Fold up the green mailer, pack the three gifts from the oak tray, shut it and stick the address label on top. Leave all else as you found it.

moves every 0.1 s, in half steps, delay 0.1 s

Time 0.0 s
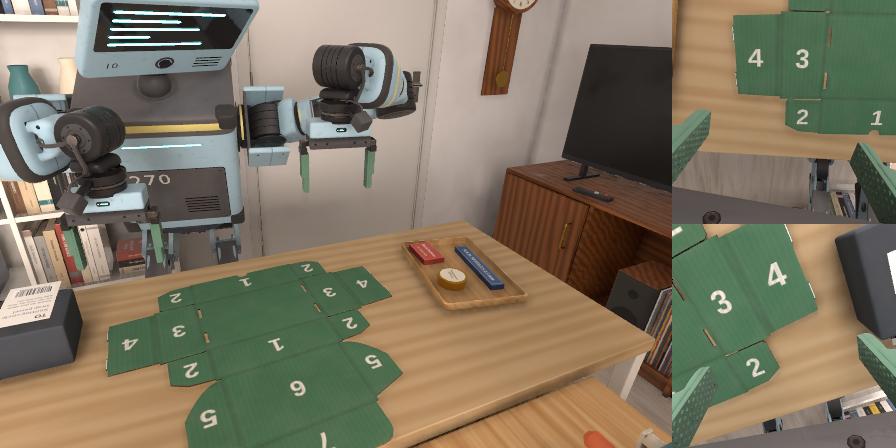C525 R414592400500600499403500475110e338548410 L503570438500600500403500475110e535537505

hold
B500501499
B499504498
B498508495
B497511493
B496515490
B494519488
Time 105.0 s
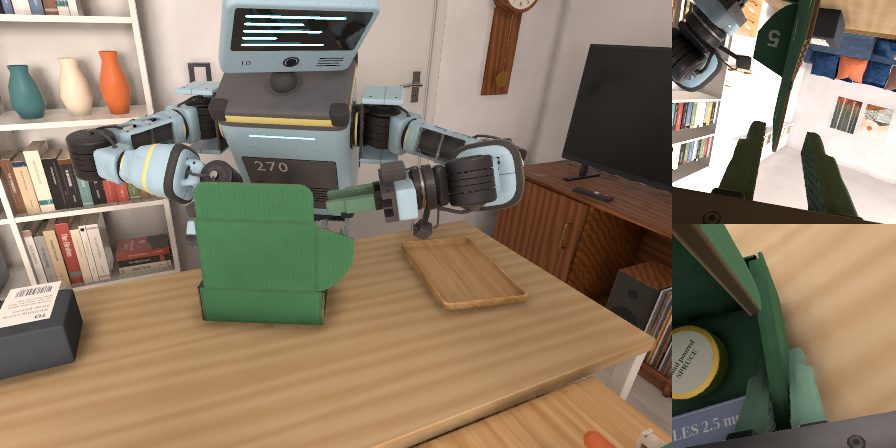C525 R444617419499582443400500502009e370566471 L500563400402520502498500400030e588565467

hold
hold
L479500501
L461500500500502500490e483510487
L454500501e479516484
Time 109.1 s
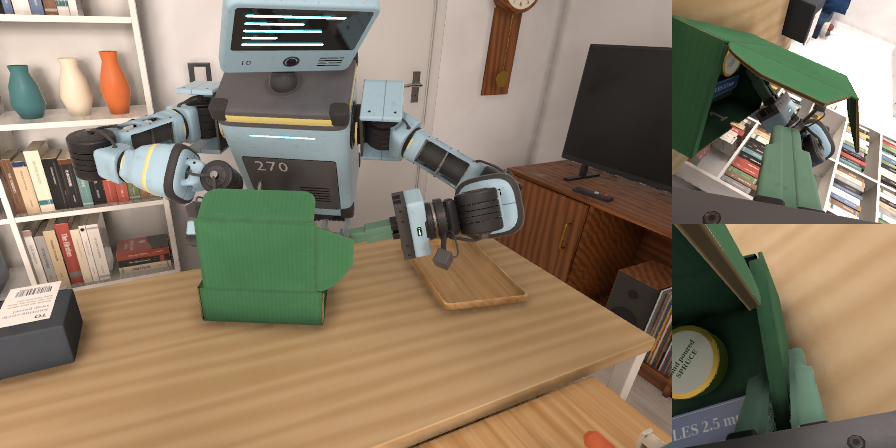C525 R444617419499582443400500502009e370566471 L510586411405532504468406489000e594585477

L512552437493514483500
L500530453501508495500
L499510482501502497500
hold
hold
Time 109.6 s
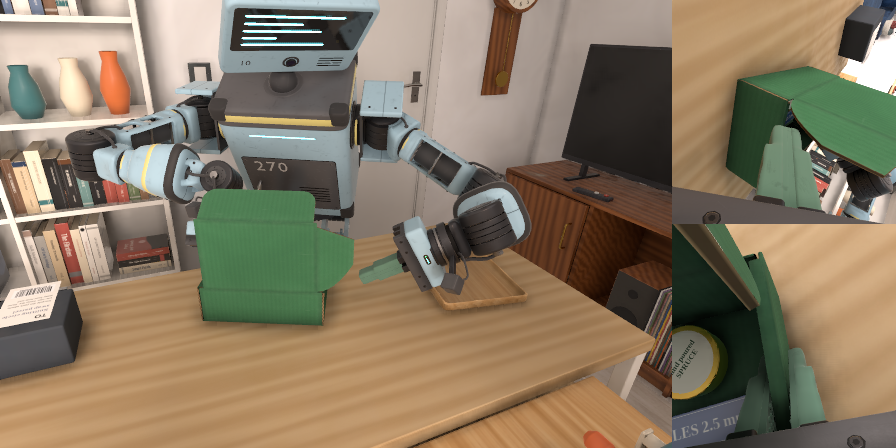C525 R444617418499582443400500502009e370566471 L514597401414550508450413502000e586584469

L483500480
L466500462
L452500475
L453498500
L469498530497496499500e521504520
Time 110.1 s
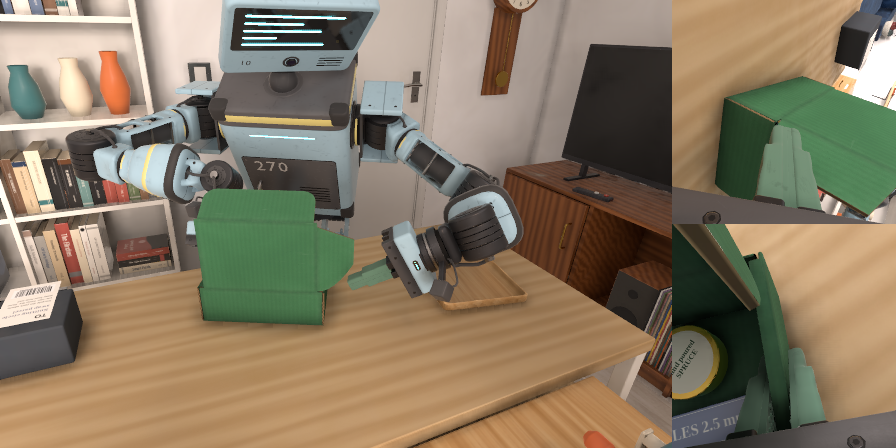C525 R444617419499582443400500502009e370566471 L508598396414550509450413502000e579584464

L485500553494490501500e554502545
L488500558491482501500e564504557
L479496554488478500500
L462492546487476501500
L449494535487476501500
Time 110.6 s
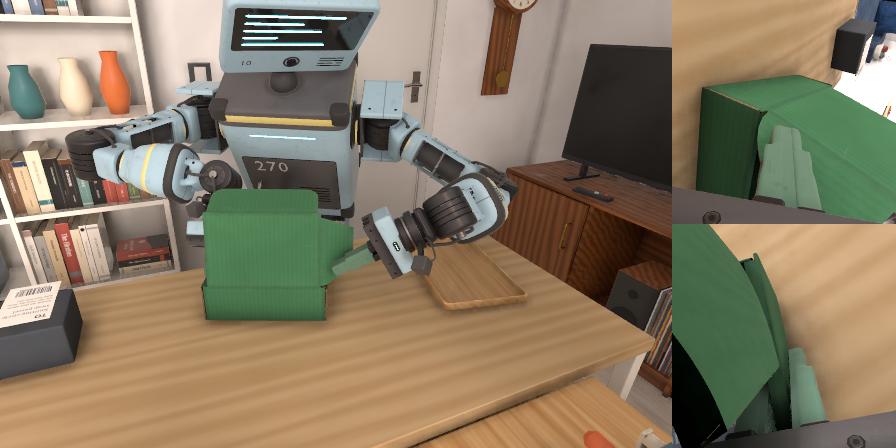C525 R444617419501582443400501500010e369566471 L502597407414550494449414502000e591585474

L442494520487476501500
L441494507485476502500
L450496497488480503500
L460498491492486502500
L471500494497494502500
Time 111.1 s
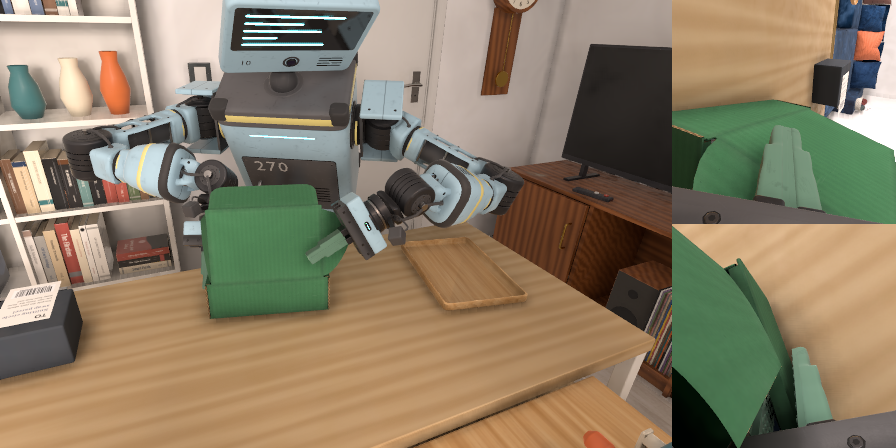C525 R443617419504582443400504499015e367566472 L490594410419547466450414502000e594584477

R504502495500508507513 L489506502500500500500
R505502497 L524510521510512497500e509508515
R505500501501508506500 L564512537517526497500
R502490508 L594506542515526498500
R501478513 L603494541514518496540
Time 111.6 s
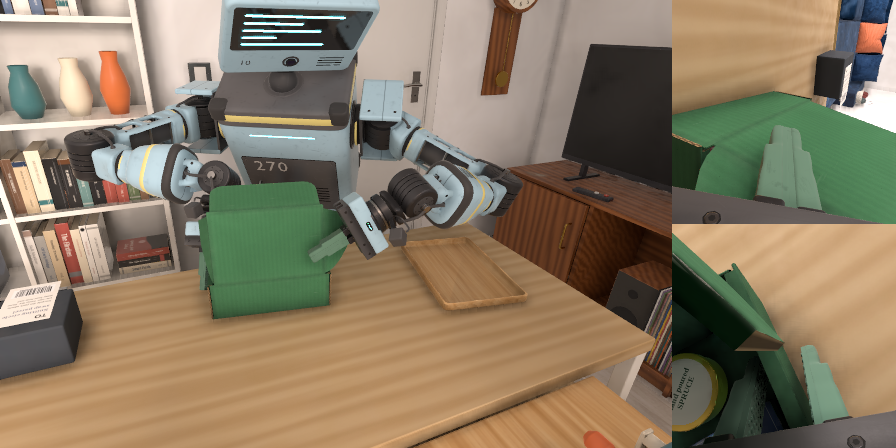C525 R444618419500582443400502502028e369566471 L494595414416548475450413501000e595585479

R499456526 L584456527529500485540
R497436539502502499518e490462503 L556420509545484471540
R482420541513508487500e470456516 L533412492551474465535
R465412535526516473500e448464531 L516422484553468464500
R455408510535530461500e444476535 L497432467550462463500
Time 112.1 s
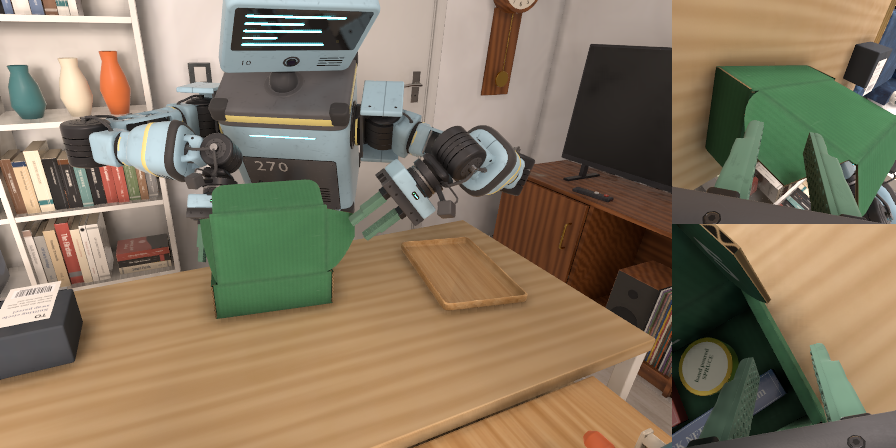C525 R443603427501584446400505506046e366558472 L514582419426567490438427473040e599573480

R452408486543542454500e459480529 L480442451546456464500
R456414473544544453500e473484521 L464454435541454467500
R462422467541542455500 L452464426537456469500
R477430460539542460500 L461478446526470478500
R497438451542542468500 L482492478
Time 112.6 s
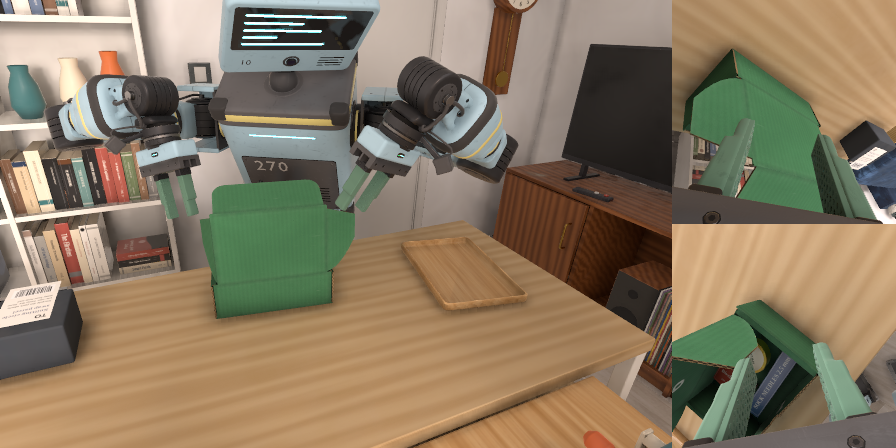C525 R431579424525594475418534547046e357553479 L507567405454589500442470424047e575557457

R518450443539536475500
R525466436532530483500
R525476432530528487500
R519484449521520492500 L499500498500500500500
R509492476508508498500 L499500498
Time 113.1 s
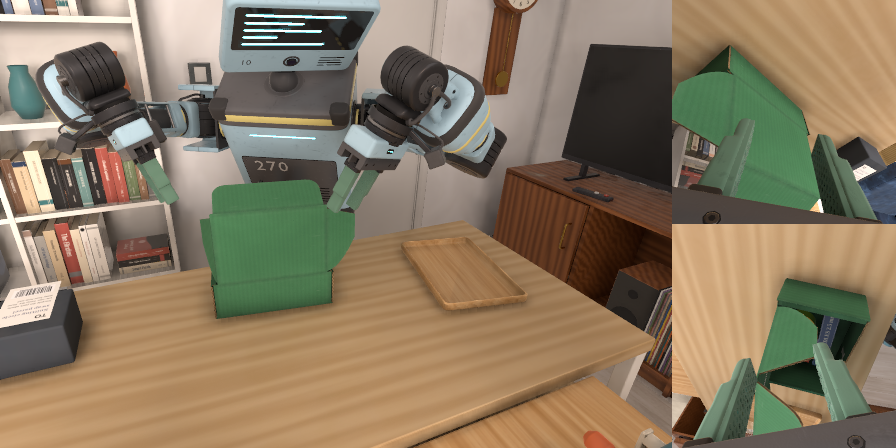C525 R434567408541591497447527581046e374548470 L505566403457590502445476420047e570554454

R501498495500502500500
R497502499
hold
R495506508494492501494 L502502496497502502474
R489514521486476504500 L506504487493506504500
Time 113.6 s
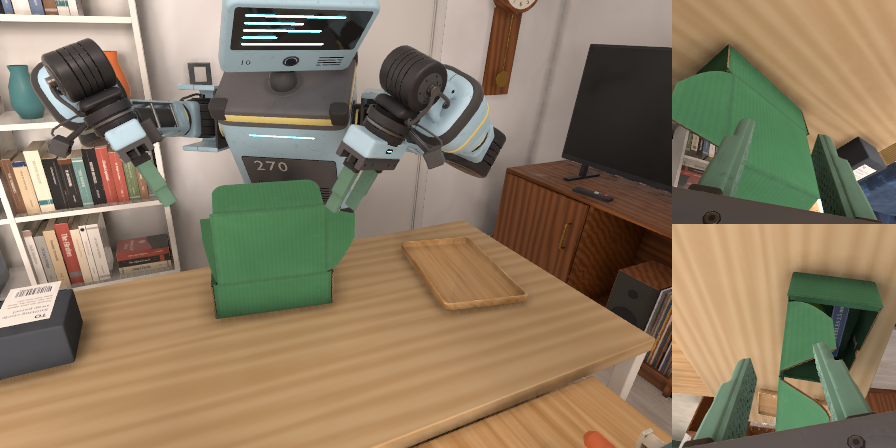C525 R435566405543590499451524584046e378546468 L505566402457590502445476420047e570554454

R481520527480466505500e458512515 L506506483491508508500
R481520530478462506500 L506506483489510509500
R480528537475454508492 L510508478487512510500
R483542545464440510500 L512510472482516513500
R490554550455438518500 L513516474479520515500
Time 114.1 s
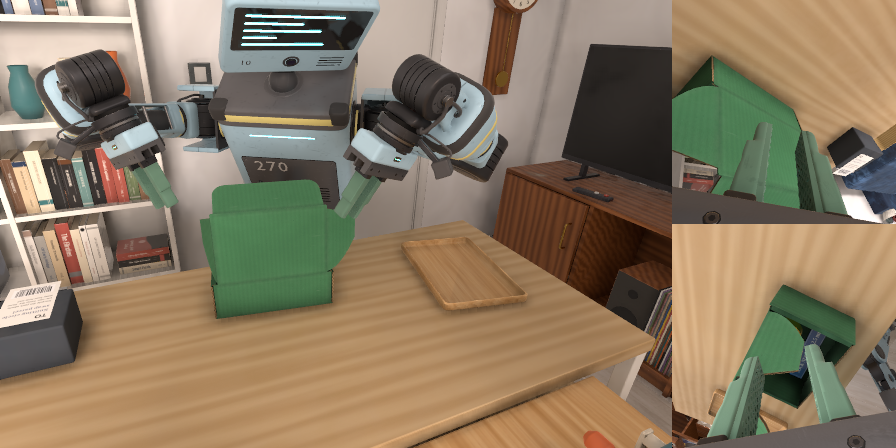C525 R431571413539592495426534558032e367551473 L507567398451587497441465428021e572557455

R505560553448450526500 L510516478479520515500
R522566552444458531500 L510518482480520517500
R534572550442460532500e473522521 L511520487480520517500
R544576535444462531500e494520506 L508520490480520517480
R549578508450466529500 L507522496480520517500
